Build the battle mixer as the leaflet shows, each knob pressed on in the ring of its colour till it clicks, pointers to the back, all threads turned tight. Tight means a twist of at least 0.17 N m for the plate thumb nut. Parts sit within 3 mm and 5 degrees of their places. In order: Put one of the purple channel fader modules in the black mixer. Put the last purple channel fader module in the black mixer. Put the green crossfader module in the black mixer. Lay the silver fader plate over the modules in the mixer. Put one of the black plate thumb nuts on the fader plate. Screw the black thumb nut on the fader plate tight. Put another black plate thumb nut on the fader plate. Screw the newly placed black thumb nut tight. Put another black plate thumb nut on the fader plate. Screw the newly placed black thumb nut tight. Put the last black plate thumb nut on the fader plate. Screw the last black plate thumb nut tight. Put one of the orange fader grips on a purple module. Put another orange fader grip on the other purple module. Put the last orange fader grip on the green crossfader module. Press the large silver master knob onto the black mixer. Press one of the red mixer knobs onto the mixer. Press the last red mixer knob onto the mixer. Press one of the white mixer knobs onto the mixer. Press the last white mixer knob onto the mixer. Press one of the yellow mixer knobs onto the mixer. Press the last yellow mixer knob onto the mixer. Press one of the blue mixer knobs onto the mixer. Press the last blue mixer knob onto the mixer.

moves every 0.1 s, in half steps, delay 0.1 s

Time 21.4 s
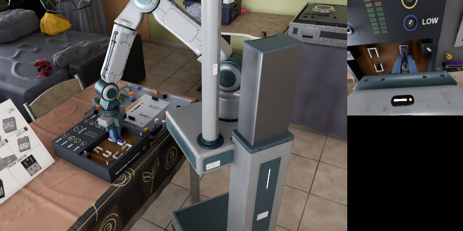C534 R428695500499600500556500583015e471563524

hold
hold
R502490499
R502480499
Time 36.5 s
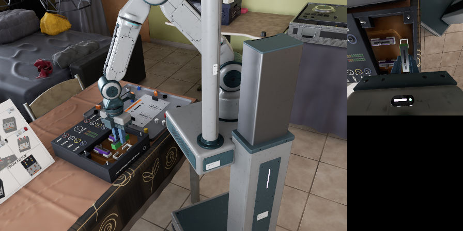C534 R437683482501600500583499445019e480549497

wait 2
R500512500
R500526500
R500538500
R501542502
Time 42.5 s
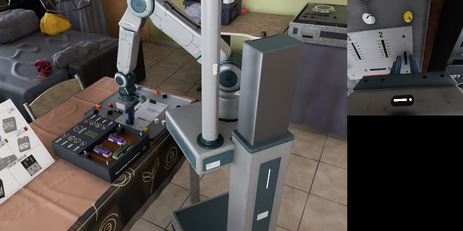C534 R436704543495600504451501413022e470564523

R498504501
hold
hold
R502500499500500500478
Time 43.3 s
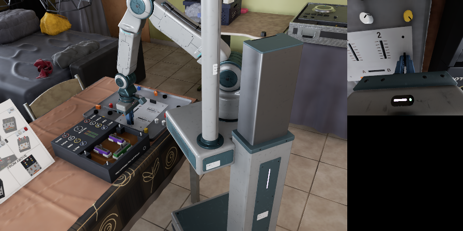C534 R436706543495600504451501413006e469565524

R500484500
R502468499499500498500
R503438501498500496500
R502414499498496495500
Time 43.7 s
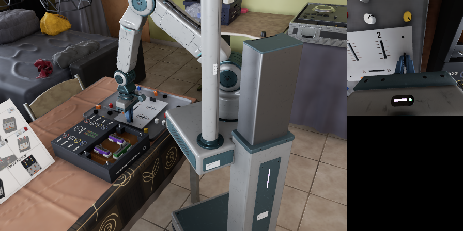C534 R436701542496600502451500413006e471563523

R503408492497484493500
R505420487498468495500
R504448480498450496500
R504474476501440497500
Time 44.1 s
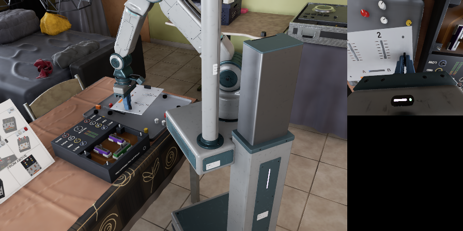C534 R437683540499600500467499406006e481551519

R504492474501436497500e509492496
R505498473501434497500e505496498
R506498475502434499500
R504498476502434499500
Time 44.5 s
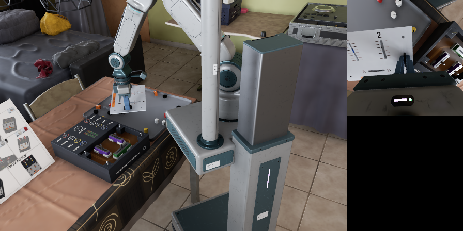C534 R438681535500600499517499401006e484549519

R504498474502434499500
R505500473502436499500
R505498473501436502500
R504498474501434502500
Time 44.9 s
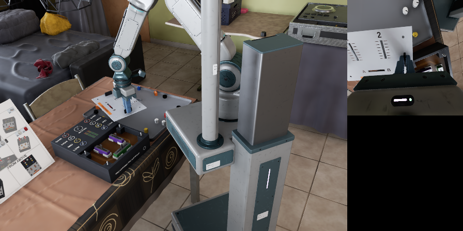C534 R439681529501600500563500422006e486548521

R504498476500434500500
R504498476502434499500
R504498476503434501500
R505498472501434502500
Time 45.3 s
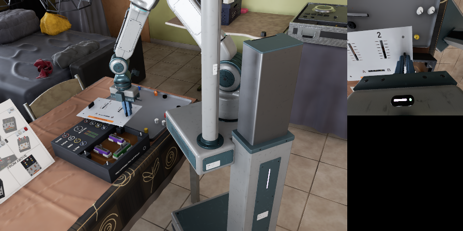C534 R439681523501600500593500464006e487548523

R505500473500436500500
R504500476500436500500
R504498474500434500500
R504498474501434502500
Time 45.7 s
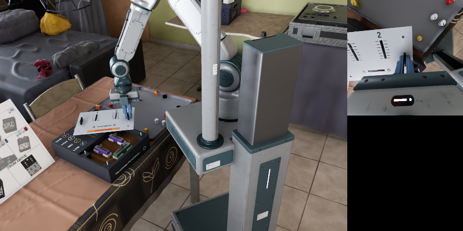C534 R440681517501600500598499520006e488548525

R505498473499434503500e502500505
R505498473498434501500e501502506
R504500474500434500500
R504502476500438500500
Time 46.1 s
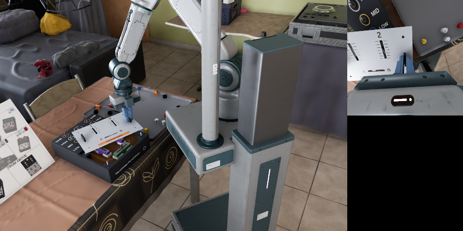C534 R441681512500600500579500561006e488548526

R502506481498454501500
R501512488499470503500
R502510495498486501500
R501504497498496501500
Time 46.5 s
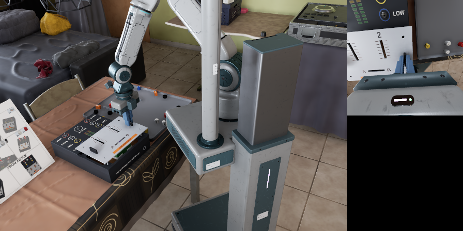C534 R442683508500600501556500583006e487550528

hold
hold
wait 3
R500500500498498501500
R500502500
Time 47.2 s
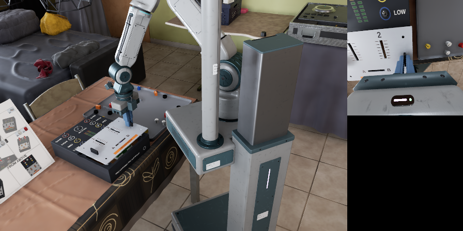C534 R442683508500600500555500583006e486550528

R500506500
R500510500
R500512500
R500510500
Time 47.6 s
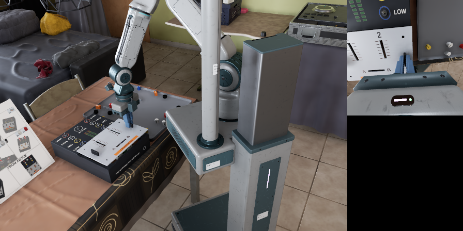C534 R442685508500600500555500584006e485551528

R501508497
R501508497
R500508500
hold
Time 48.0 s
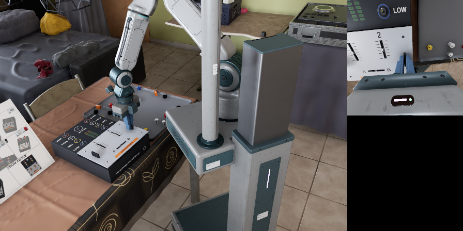C534 R442687508500600500555500584006e484553528

R500502500
hold
hold
hold
hold
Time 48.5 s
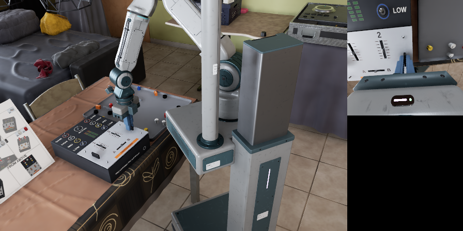C534 R442688508500600500555500584006e483553528

R500504500
R500508500
R500510500
R499510498
R500506500
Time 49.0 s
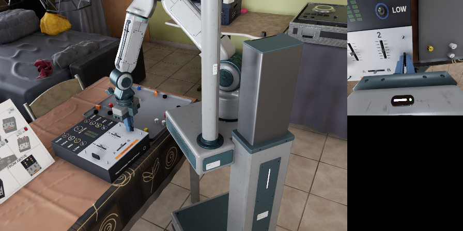C534 R442689508500600500555500584006e482554528

hold
hold
R500502500502500499510
R500502500502500499508
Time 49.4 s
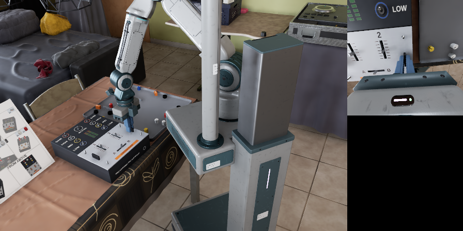C534 R442690508500600499555501584006e481555528

hold
R501500502
R501492502
R500478500
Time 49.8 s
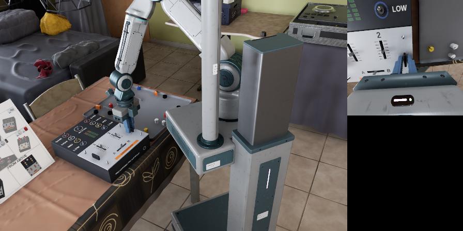C534 R442690508500600500555500584014e481555528

R496464506500502500500
R490454518500508500500
R476466544500518500500
R460492571500530500500
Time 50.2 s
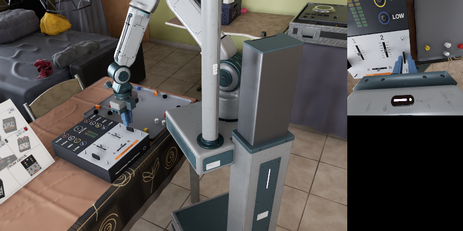C534 R440682511500600500559500581014e486551529

R447514592500538500500
R441522602500542500500
R440524604500544500500
R439528607500544500500
